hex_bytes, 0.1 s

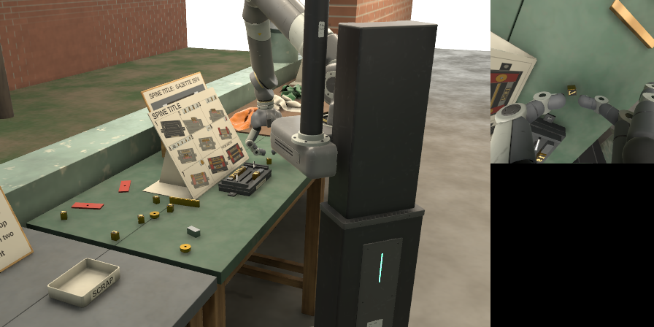R 86 622 1767, 8 100 1, 99 -8 11, 20, tips 0 -23 158, 30 124 158, 0 20 160, -30 125 157. Base. Camera 1462, 0 35 94, 100 0 0

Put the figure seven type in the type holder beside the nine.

80280282E8008067BDDDD800800800800800800800800800800800800800800800
